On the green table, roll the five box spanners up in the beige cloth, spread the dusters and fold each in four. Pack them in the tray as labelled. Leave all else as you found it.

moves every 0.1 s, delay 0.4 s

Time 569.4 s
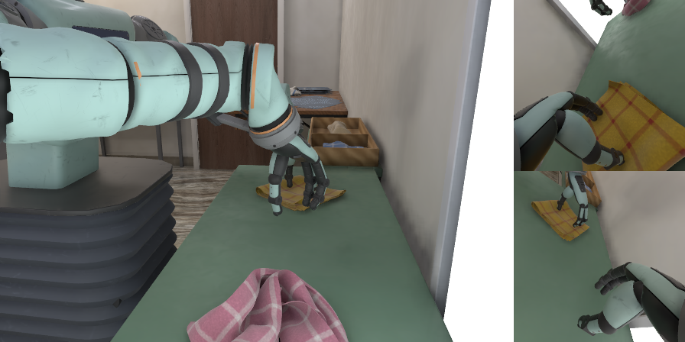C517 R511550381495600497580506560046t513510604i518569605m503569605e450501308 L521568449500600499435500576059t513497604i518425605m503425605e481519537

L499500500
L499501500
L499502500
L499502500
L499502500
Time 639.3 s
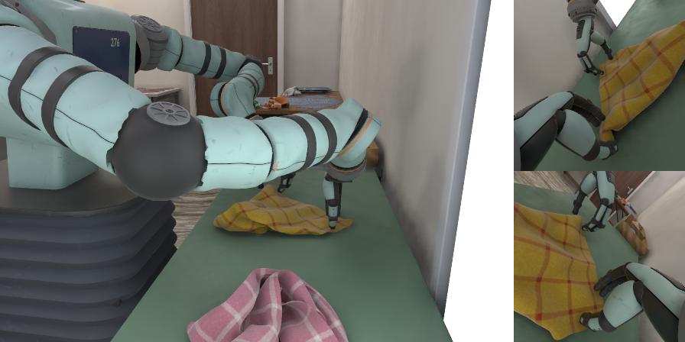C517 R531569411500600500516500599038t513515604i518565605m503565605e474520341 L504566447499600500409500542034t512484604i518437605m503437605e490511531

R499500500
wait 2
R498500500i500499500
L499499499
R499500500t500503500i500498500
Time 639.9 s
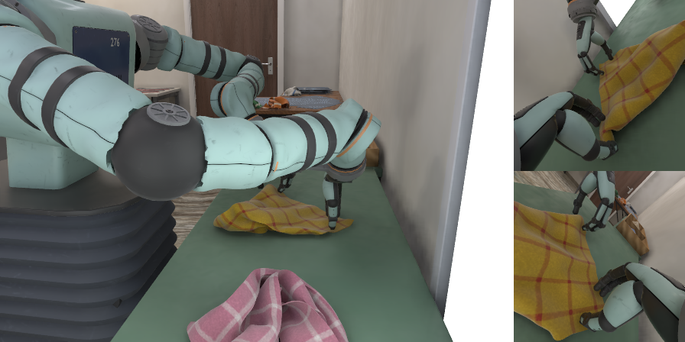C517 R531569412500600500516500599038t513515604i518565605m503565605e474520341 L504566447499600500409500542034t512484604i518437605m503437605e490511531

Rt501512498i500493499m500497499
R499501500t502520496i500488498m500494499
Rt502520495i500488497m500493499
R499500499t500509498i500493499
Rt499500501i500498500m500497500
R499500499t499494502i500502501m500499501
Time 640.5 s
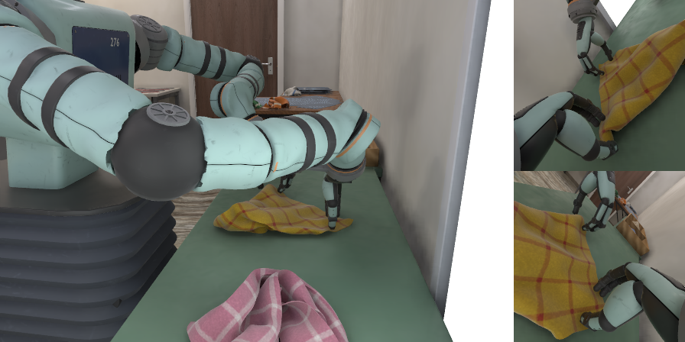C517 R531569412500600500516500599028t513521604i518560605m503563604e474521341 L504566447499600500409500542034t512484604i518437605m503437605e490511531

Rt499494502i500502501m500499501
Rt500495502i500503501
R499501499t500496501
Rt500496501i500503501m500501501
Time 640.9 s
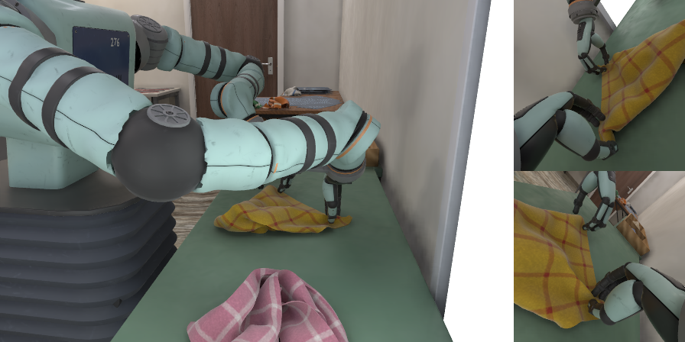C517 R531570412500600501516499599010t514532602i518552603m503557604e474521341 L504566447499600500409500542034t512484604i518437605m503437605e490511531

R499501500t500494501i500504501m500502501
Rt500491501i500507501m500504501
Rt500491501i500507501m500505501
Rt499491501i500507501
Rt499493501i500506501m500504501
R499501499t499496501i500503501m500501501
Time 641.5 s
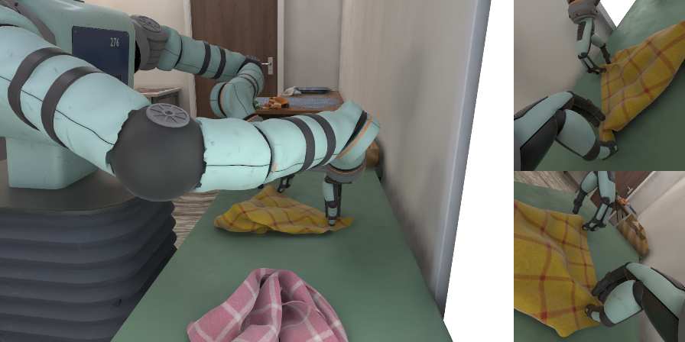C517 R531569412500600501516499599019t513525603i518555604m503557604e474521341 L504566447499600500409500542034t512484604i518437605m503437605e490511531

R499501500t500502500i500500501
R499501500t501509499i500496500m500497500
Rt501514497i500492498m500496499
Rt502520494i500488496m500493498
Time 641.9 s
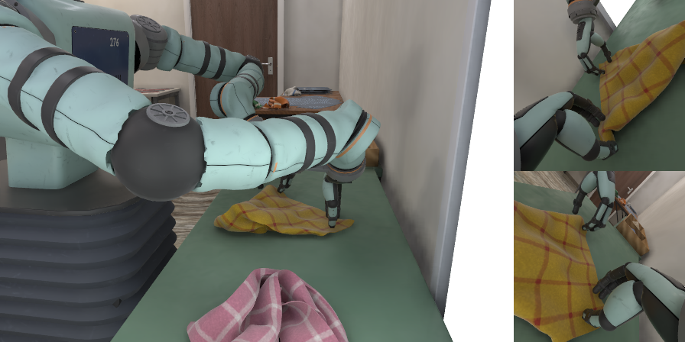C517 R531569412500600501516499599029t513519604i518560605m503560605e474521341 L504566447499600500409500542034t512484604i518437605m503437605e490511531

R499500500t501514495i500490497
Rt501510497i500493498m500495499
Rt500504500i500496500
R498499500t500501500i500498500m500498500
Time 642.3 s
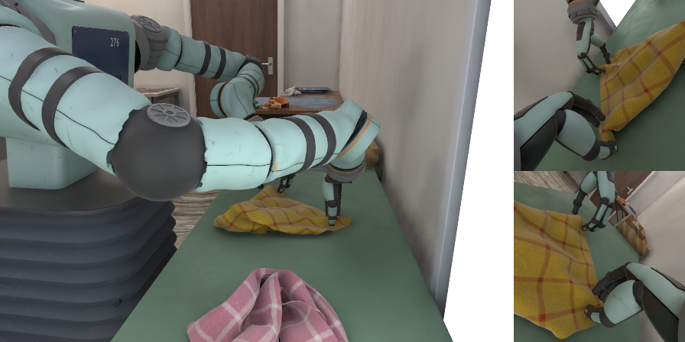C517 R531570412500600501516499599004t514535600i518550603m503554603e474521341 L504566447499600500409500542034t512484604i518437605m503437605e490511531

R499500500t499499501i500499500m500499501
Rt499497502i500500501
Rt499496502i500501501m500500501
Rt499496502i500502501
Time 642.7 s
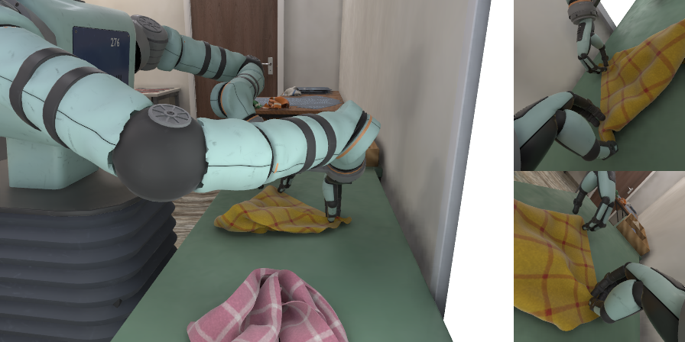C517 R531570412500600500516500599001t514537601i518549603m503552603e474521341 L504566447499600500409500542034t512484604i518437605m503437605e490511531

R499501499t499496501
hold
Rt500496501i500503501m500501501
hold
Rt500500501i500500501m500500501
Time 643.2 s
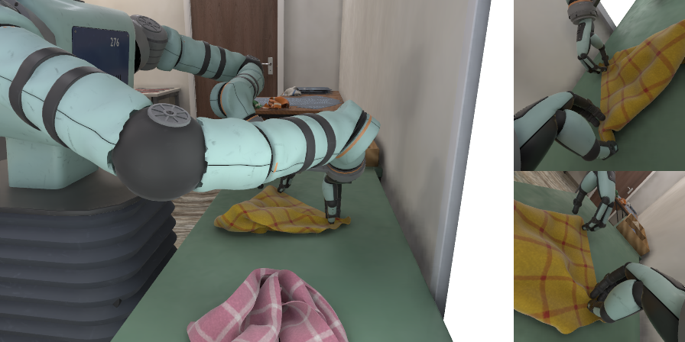C517 R531570412500600501516499599005t513532603i518549604m503551604e474521342 L504566447499600500409500542034t512484604i518437605m503437605e490511531

R499500499t500505499i500497500m500498500
Rt501510496i500494498m500496499
Rt501508497
Rt501508497i500495498m500497499
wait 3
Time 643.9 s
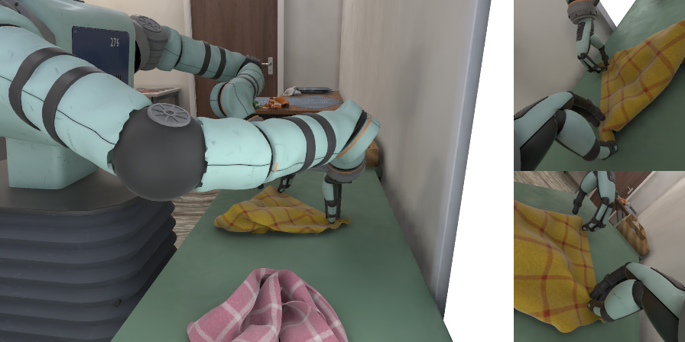C517 R531570412500600500516500599000t514536602i518547604m503549604e474521341 L504566447499600500409500542034t512484604i518437605m503437605e490511531

Ri499494498
hold
R499501500
Rt501508497
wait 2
Rm500498499 Lt500496500i500505500m500505500
hold
Lt500496500i500505500m500505500
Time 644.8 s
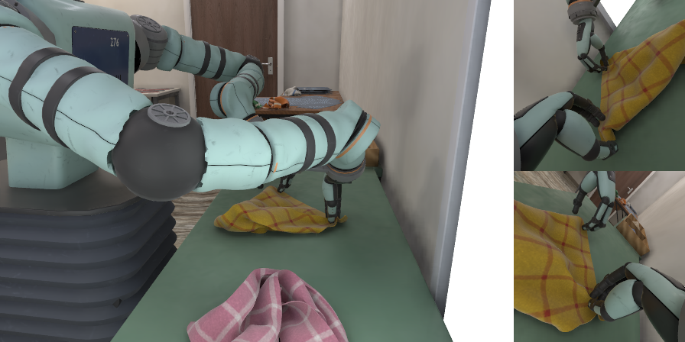C517 R531570412500600501516499599000t513536602i518547604m503548604e474521342 L504566447499600500409500542034t512484604i518437605m503437605e490511531

Lt500497500i500505500m500505500
Lt500497500i500505500m500505500
Lt500497500i500505500m500505500
Lt500496500i500505500m500505500
Lt500496500i500505500m500505500
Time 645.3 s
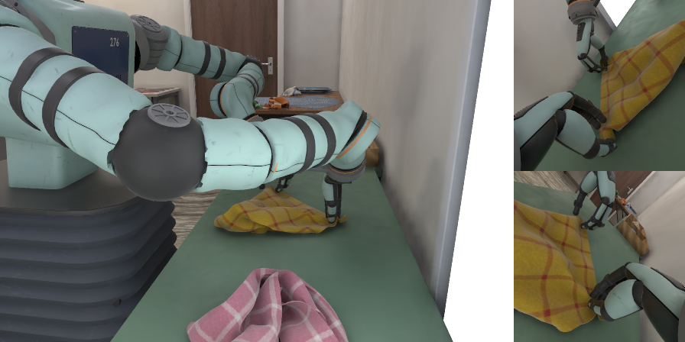C517 R531570412500600501516499599000t513536602i518547604m503548604e474521342 L504566447499600500409500542022t513479604i518444605m503445605e490511531

Lt500496500i500506500m500505500
Lt500496500i500506500m500505500
Lt500496500i500506500m500505500
Lt500496500i500506499m500505500
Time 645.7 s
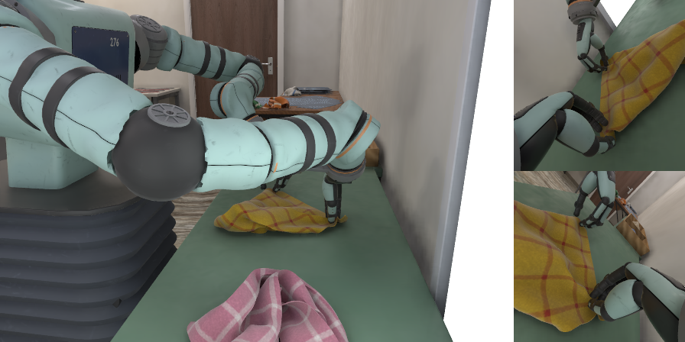C517 R531570412500600501516499599000t513536602i518547604m503548604e474521342 L504566447499600500409500542013t513476604i518450606m503450605e490511531

Lt500496500i500507498m500506499
Lt500496500m500506499
Lt500496500m500505500
Lt500495500
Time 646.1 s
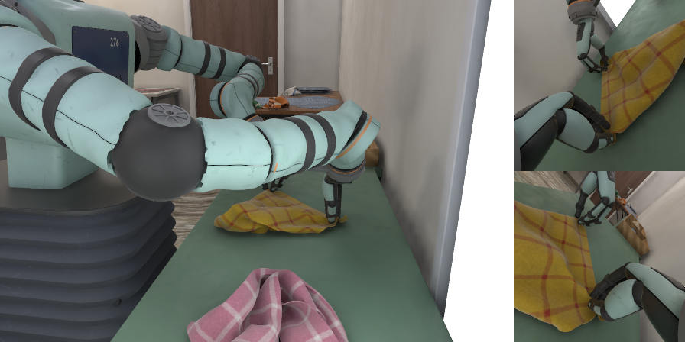C517 R531570412500600501516499599000t513536602i518547604m503548604e474521342 L504566447499600500409500542001t513470604i518457605m503457606e490511531

Lt500494500
Lt500493500
Lt500492499
Lt501492498i499501500m501502499
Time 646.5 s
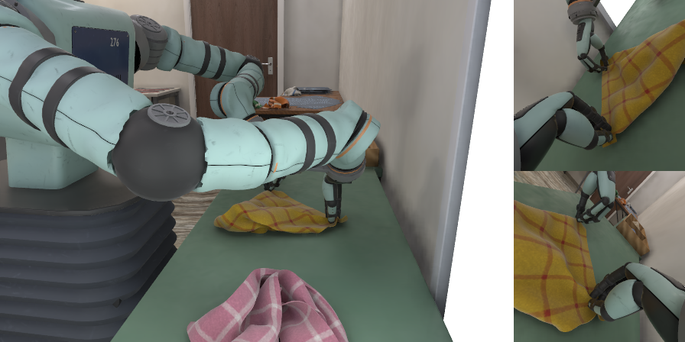C517 R531570412500600501516499599000t513536602i518547604m503548604e474521342 L504566447499600500409500542000t513468605i518460605m503462606e490511531

Lt501486496i499507498m501504498
Lt502482493i498511495m501506496
Lt502481493i498513495
hold
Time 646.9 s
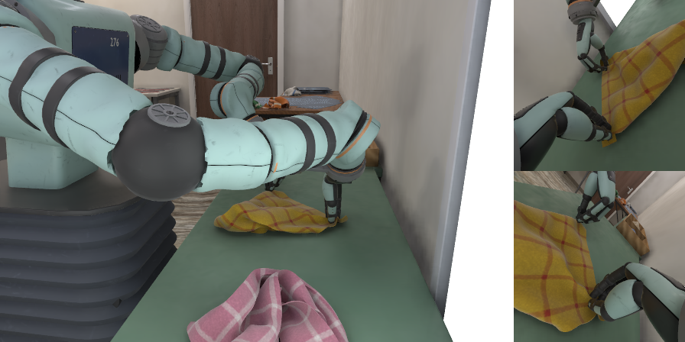C517 R531570412500600501516499599000t513536602i518547604m503548604e474521342 L504566447499600500409500542000t513465606i518457606m503461606e490511531

hold
L500496500t502484494i501512495m500503498
L500494500t501490496i502508497m500501499
L500494499t501502499i503499500m500493500
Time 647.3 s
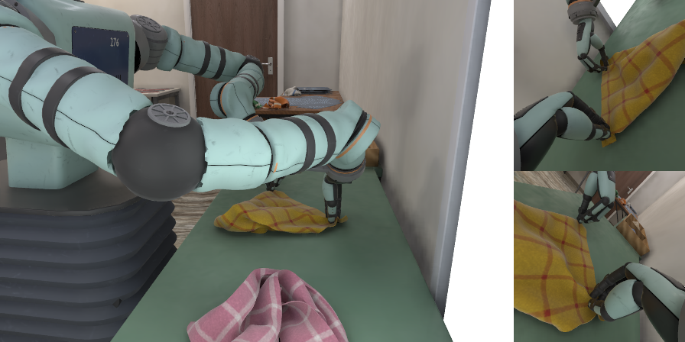C517 R531570412500600501516499599000t513536602i518547604m503548604e474521342 L504566447499600500409500542000t512464605i515457606m504463605e490511531

L499494499t501500499m500496500
L499494499t500505500i501494501m500491501
L500494499500499499500t500501500i500499500m500497501
Lt500506500i500494500m500493500
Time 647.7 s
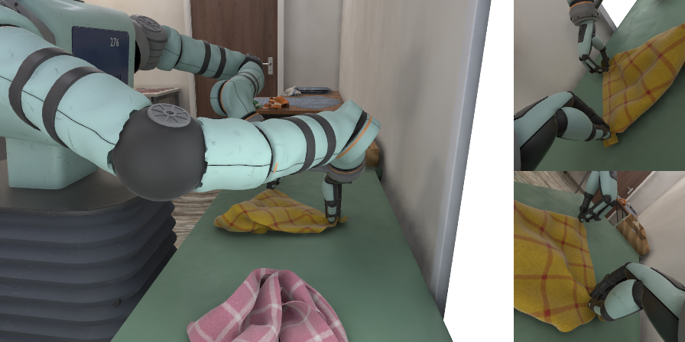C517 R531570412500600501516499599000t513536602i518547604m503548604e474521342 L505565447500600500409500542000t512464605i517457606m503460605e491510531

L499498499501499500500t500501499i500500499m500499499
L499498499t500506500i500494500m500494500
L499498498500499500500t500502500i500499500m500499500
Lt500507500i500493500m500494500
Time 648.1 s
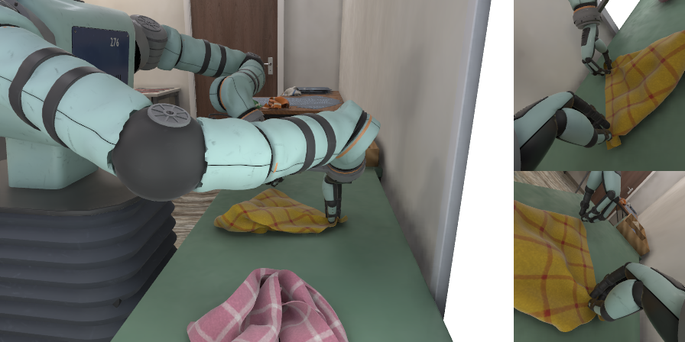C517 R531570412500600501516499599000t513536602i518547604m503548604e474521342 L505563447500600500409500541004t512469605i518452606m503452605e491509530

L499498499500499500500t500502500i500498500m500498500
L500498499t500507500i500494500m500493500
L500499498500499500500t501511500i500490500m500490500
L499503499499499499500i500490500m500490500
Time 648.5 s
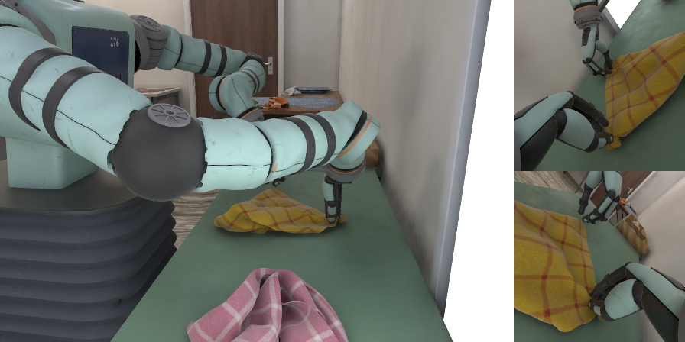C517 R531570412500600501516499599000t513536602i518547604m503548604e474521342 L505563446500600500408500540011t512472605i518449606m503449605e492509529

L499506499499499498500
L499507500499500498500
L499508500499500498500t500501500
L499508500499500498500
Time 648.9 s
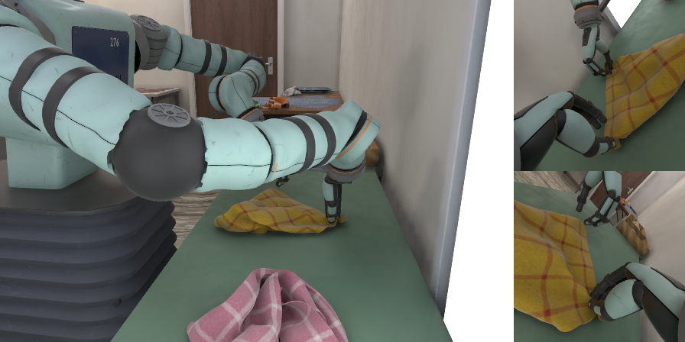C517 R531570412500600501516499599000t513536602i518547604m503548604e474521342 L505563446501600500408501539031t513482605i518439606m503439605e492510529

L499507499500500498500
L499504499500500498500
hold
hold
